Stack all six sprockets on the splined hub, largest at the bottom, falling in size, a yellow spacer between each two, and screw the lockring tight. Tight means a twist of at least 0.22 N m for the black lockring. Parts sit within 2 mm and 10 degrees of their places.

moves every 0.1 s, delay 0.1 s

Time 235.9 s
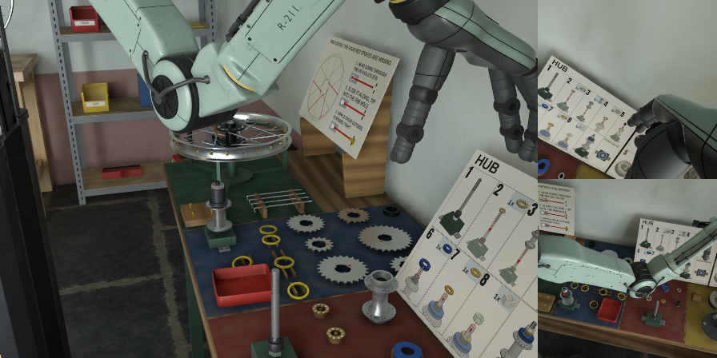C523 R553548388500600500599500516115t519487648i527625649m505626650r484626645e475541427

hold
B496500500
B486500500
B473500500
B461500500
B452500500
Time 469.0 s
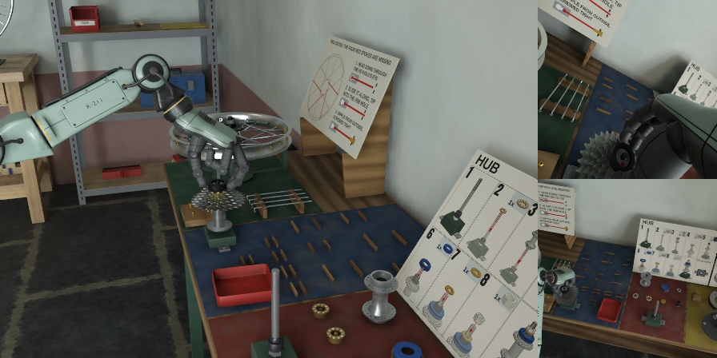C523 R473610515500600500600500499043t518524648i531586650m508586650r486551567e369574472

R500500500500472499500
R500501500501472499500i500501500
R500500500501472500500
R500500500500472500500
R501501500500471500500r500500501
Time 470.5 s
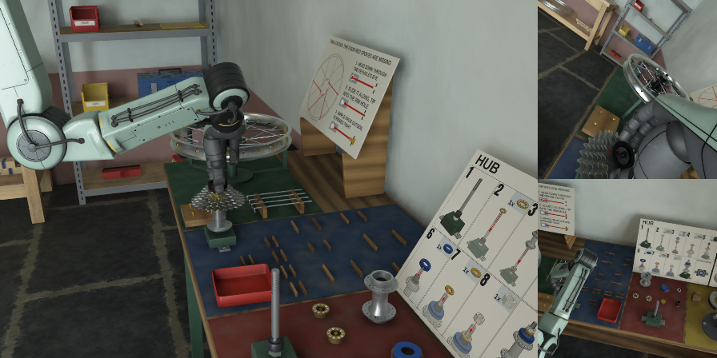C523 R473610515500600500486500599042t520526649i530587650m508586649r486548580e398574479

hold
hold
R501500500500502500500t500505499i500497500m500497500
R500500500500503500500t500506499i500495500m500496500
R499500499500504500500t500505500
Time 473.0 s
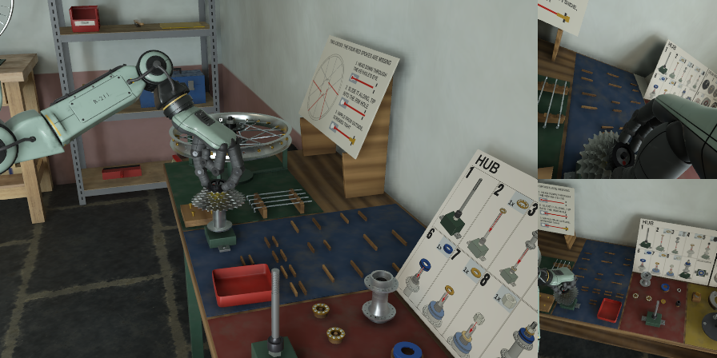C523 R472610515499600501592501460033t518530649i531582650m508581649r486551568e376575474

R502500501499539501500
R502500500499535501500t505519496
R502500500499520501500
hold
hold
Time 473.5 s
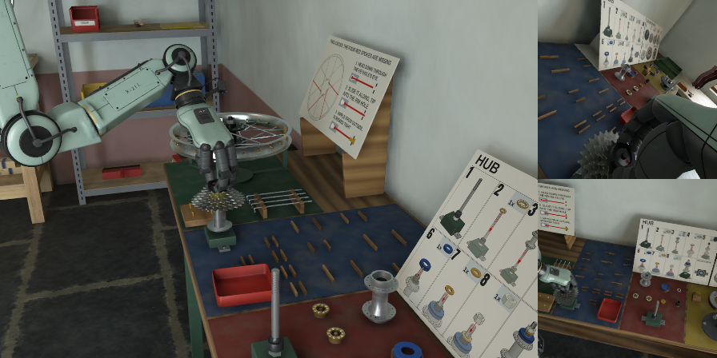C523 R472610515500600500552500415033t517529649i531582649m508581649r486551567e389575485

R501500500500499500500t505517496i499493499m500494498
R502500500500498500500t502508498i499497499m500498499
R502500500500495500500t499500500i500500499m500501500
R502500500500490500500t499500500i500501500
R501500500500478500500t499500500m500501500
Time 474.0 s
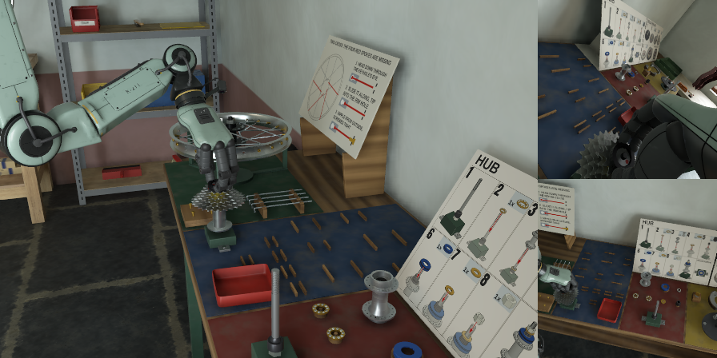C523 R472610515500600500555500417035t518528649i531582649m508582649r486551567e389575485

R500501500500467500500t500500499i500502501m500501500
R499500499500462500500t500499500i500502500m500502500
R499500499500461500500t500499500i500503500m500503500
R500500500501464500500
R500500500501466499500i500501500m500501500
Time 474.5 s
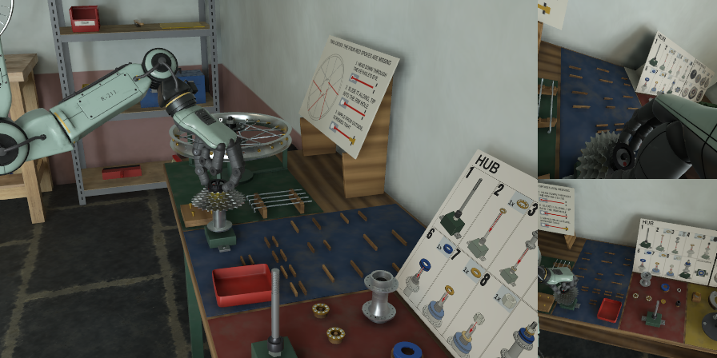C523 R472610515499600499592501461040t517525649i531585650m508585649r486551567e377575475

R500500500501468499500i500499500
R499500500501471499500
R500500500501472499500r500500501
R500500500501472500500t501500500r500498504
R500500500500473500500
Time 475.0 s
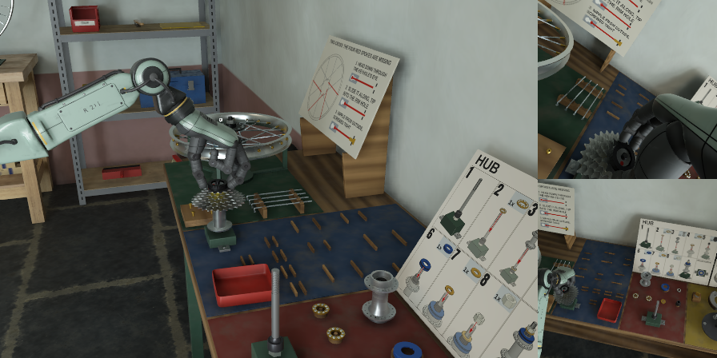C523 R472610515500600499598501519041t517525649i531585650m508585649r486551568e368574472

R500500500500473500500i500501500r500498505
R500500500501472500500
R500500499501470500500r500500503
R500501499500469500500t501501500r500500504
R501500500500466501500m500501500r500500504
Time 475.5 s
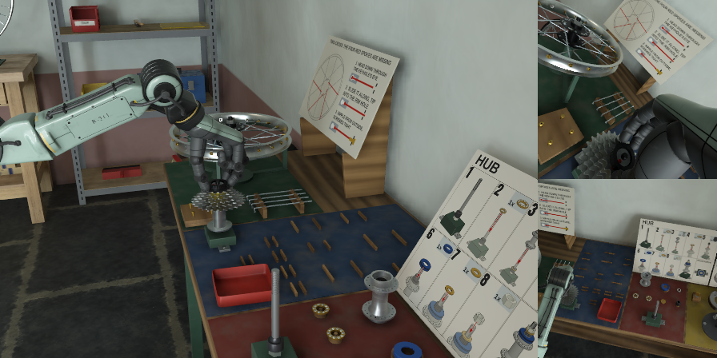C523 R472610515500600500574500567042t518525649i531586650m508585649r486549574e371575476

R501500500500464501500r500499504
R501500499500462501500
R500501499500461501500
R500500500500462501500r500500501
R500500500500468502500
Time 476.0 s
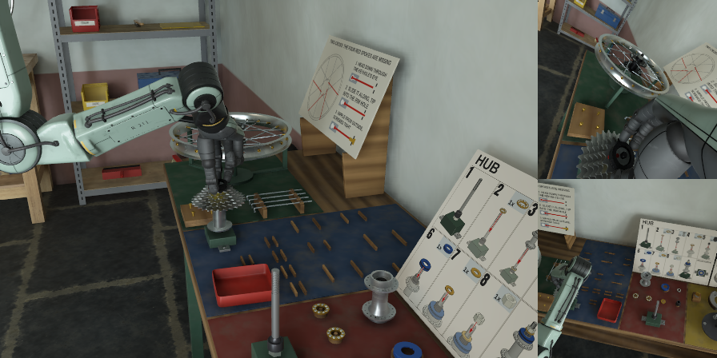C523 R473610515501600500515500599041t519526649i531586650m508586649r486548579e390575479

R500500500500482502500
hold
hold
hold
hold
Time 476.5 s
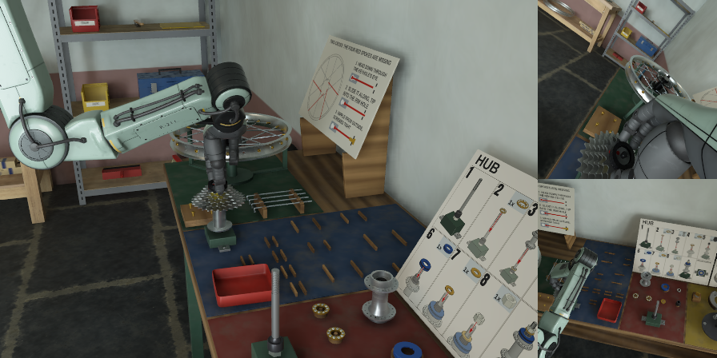C523 R473610515500600501485499599042t519526649i531586650m508586649r486548579e399574479

hold
R500500500
R499500500
hold
hold
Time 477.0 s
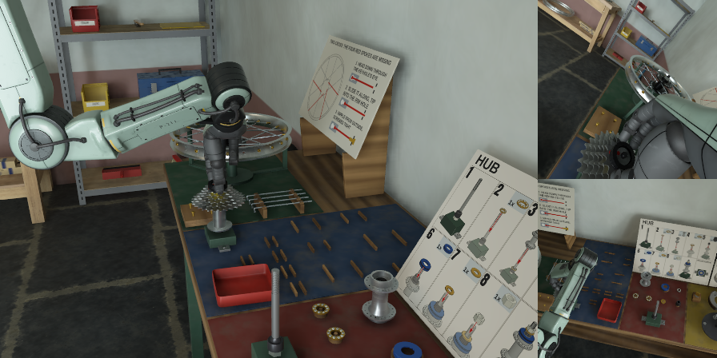C523 R472610515499600500485499599042t519526649i531586650m508586649r486548579e399574479

hold
R500500500500501500500t501504500i500498501m500498501
R500499500500502500500t501506500i500496501m500496501
R500499500500504500500i500495500m500496500
R500500500500508500500t500500499i500494500m500494500
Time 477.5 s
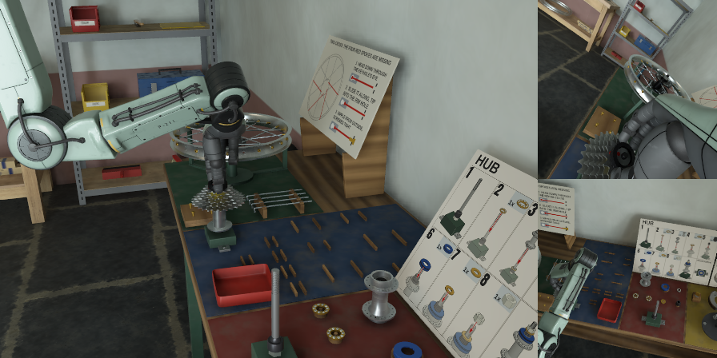C523 R472610515499600501487499599037t519528649i531584651m508584650r486548579e399574479

R500501500499521500500t500505499i499496499m500497499
R500500500499533500500t501513497i499494498m500495498r500501497
R500500499500538499500t502520495i498492497m500494497r500500496
R500500499500539499500t503520495i499491497m500493497
R500500500500538499500r500500497
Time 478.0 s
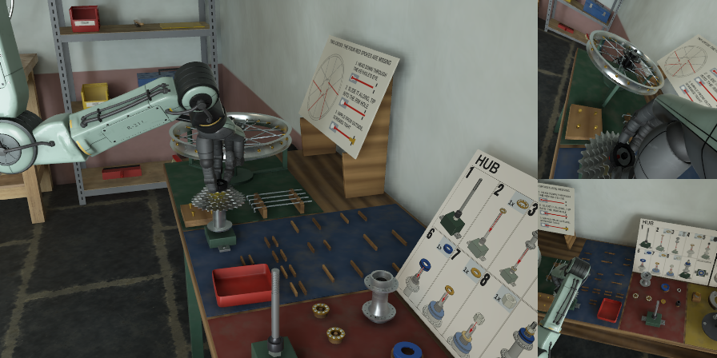C523 R472610515499600500538500593033t519530648i531582650m508583650r486549576e386575478

R500500500500536499500t503518496i498490498m500492498r500500497
R500500500500533499500r500500497
R500500500500531499500r500501497
R501500500499529499500r500501497
R501500500499528499500
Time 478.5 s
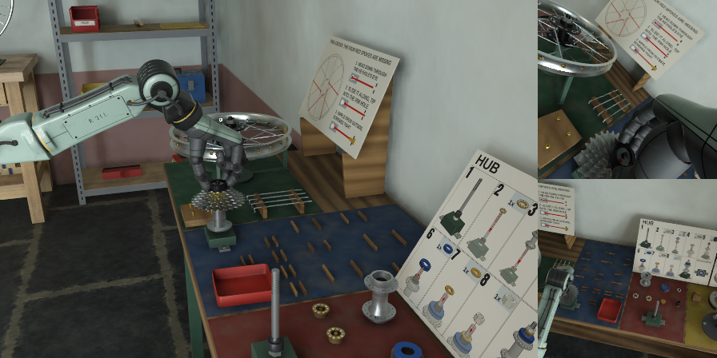C523 R472610515500600501586500552033t519530648i531582650m508582650r486549572e369575475

R500500500500528499500r500501497
R501500500500528499500
R501500499500528500500
R501500499500528500500r500502499
R501500500500529500500
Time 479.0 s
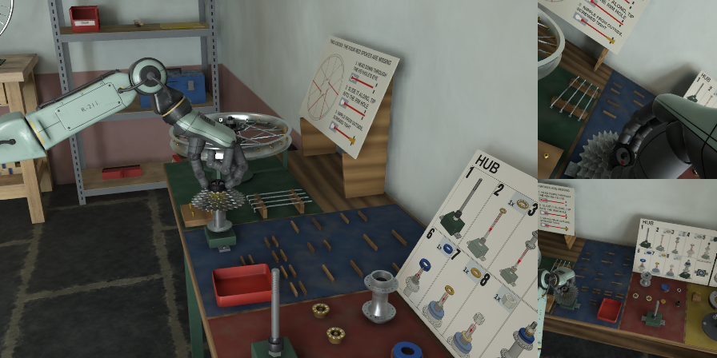C523 R472610515501600501600499501033t520530649i531582650m508582650r486550568e367574471

R501500500500531500500
R501500499500534500500
R501500499499537501500
R501500500499539501500
R501500499500539501500
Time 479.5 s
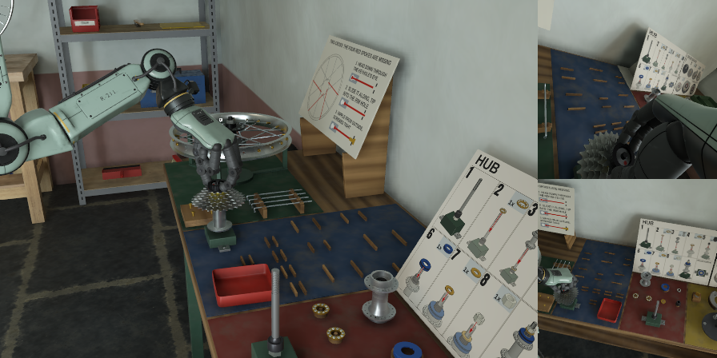C523 R472610515501600500581499441033t519530649i531581650m508582650r486552568e378575476

R500500499500534501500
R500500499499520501500
hold
hold
R500500499500499501500t504517496i499492498m500494498
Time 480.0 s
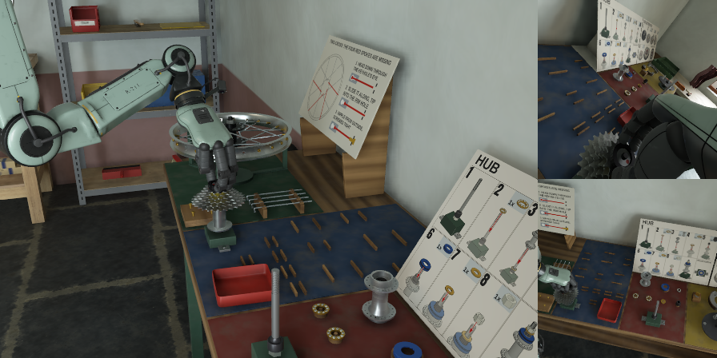C523 R472610515502600499552499414033t518529649i531581650m508582650r486552568e389575485

R500500499500498501500t501508499i499496499m500497499
R500500499500495501500t499500500i499500500m500501500
R500500499500489501500t499499500i500501500
R500500499500476500500m500501500
R500501499500464500500t499500500i500501500m500501500
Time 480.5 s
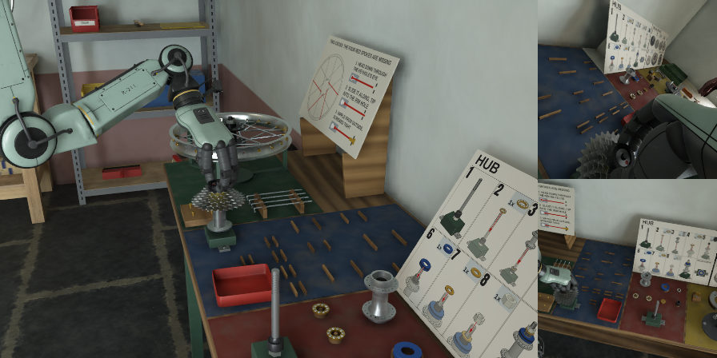C523 R472610515501600500563499422037t519527649i531582650m508583650r486552568e387575483

R499501499500460500500t499499500i500502500m500502500
R499500499500461500500t499498499i500504500m500504500
R500500500501464500500i500503500m500503500
R500500500501467499500
R500500500501469499500t501501500r500498504
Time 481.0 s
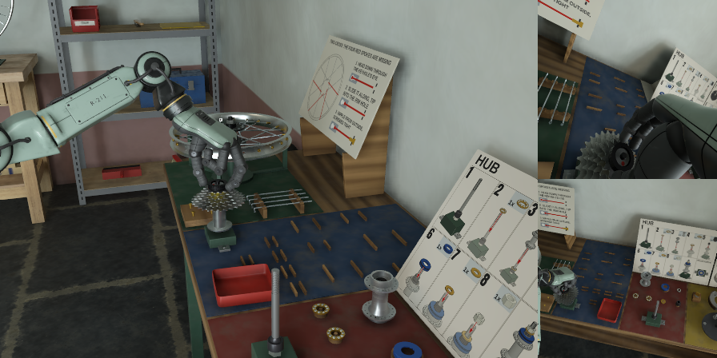C523 R472610515500600500598500482043t518524648i531586650m508586650r486552568e373575473

R499500500501471500500r500498505
R499500500501472500500r500498507
R500500500500473499500
R501501500500473500500r500499504
R501501500501473500500r500499503
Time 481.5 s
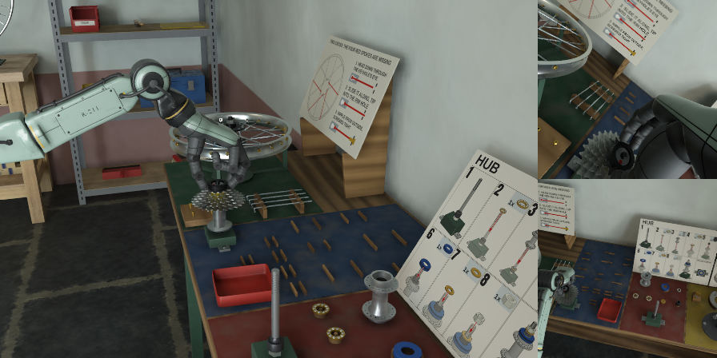C523 R472610515501600499593500536042t519525648i531587650m508586650r486550575e366574473

R500500500501472500500r500499503
R500500500500471500500
R500500500499469501500
R501500500499467501500
R501500500500463501500
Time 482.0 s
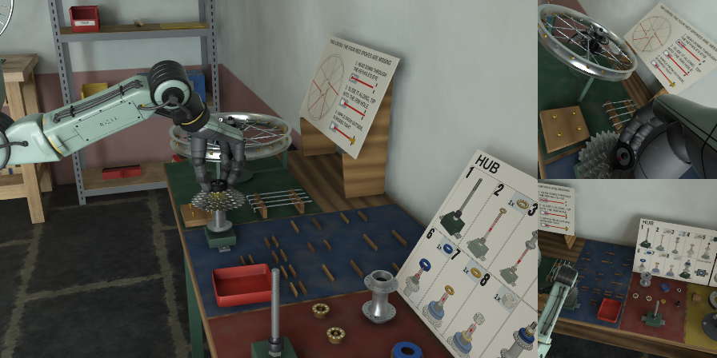C523 R472610515501600500560500580042t519526648i531587650m508586650r486548578e374575477

R500500500500459501500
R500500500500457501500
R500500500499459501500r500500501
R501500500499473501500
R500500500
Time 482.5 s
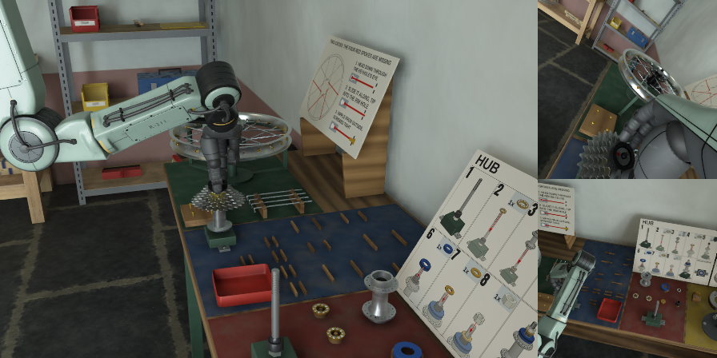C523 R473610515502600500490500599042t519526648i531587650m508586650r486548579e395574479

Ri500499500
R499500500500500501500
R500500500
Rt501501500i500498500m500499500
R501500500500501500500t501504500i500494500m500495500
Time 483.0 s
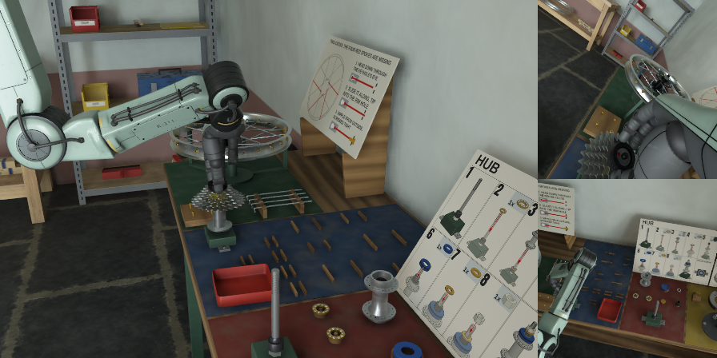C523 R472610515500600500486500599042t519526648i531586650m508586650r486548579e399574479

R500500500500502500500
R499500500499504500500t500504500i500499499m500495500
R500500499499508500500t500501500i499496499m500499500
R500501499500519500500t501508498i499493498m500496498r500500498
R500501500500531500500t502514497i499491498m500493497r500500496
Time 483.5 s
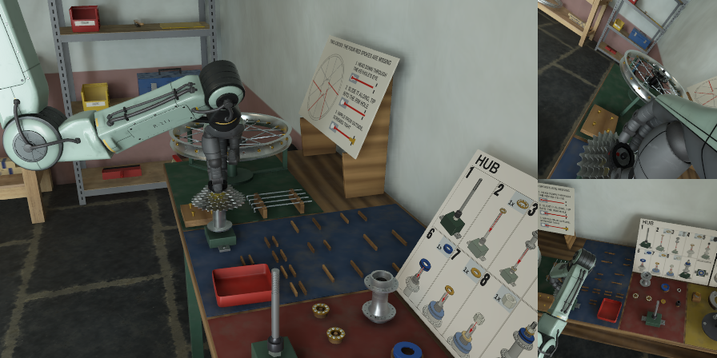C523 R473610515500600499497501600036t519528649i531583650m508583650r486548579e397574479

R500501500500538500500t502517496i499490498m500492497
R499501500500539499500r500500496
R499500500499537499500r500500497
R500501500499535499500r500500497
R500501500500533499500r500501497
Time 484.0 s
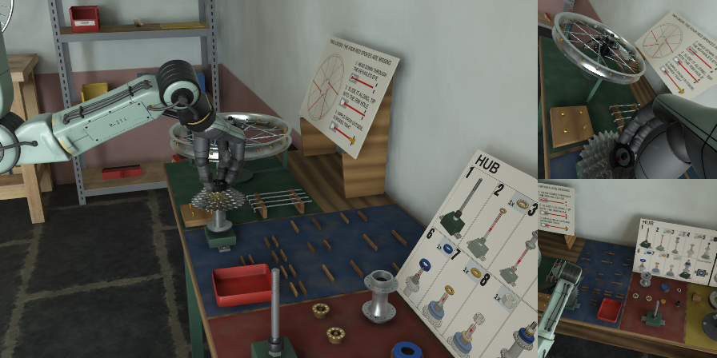C523 R472610515499600499561501579033t518529648i532581650m508581649r487548574e378575478

R500501499500531499500
R500501500499529499500t503517496r500501497
R500501500499528499500
R500501500500528500500r500501497
R500501500500528500500
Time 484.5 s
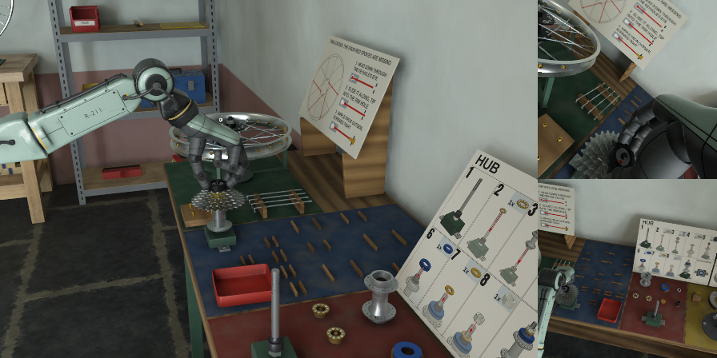C523 R472610515500600500594501534033t519529648i532581650m508581649r486550569e368574474

R500501500499528500500
R500501500499528500500t504517496i498491498r500501499
R500501500499530500500
R500501500499532501500
R501501500500533501500
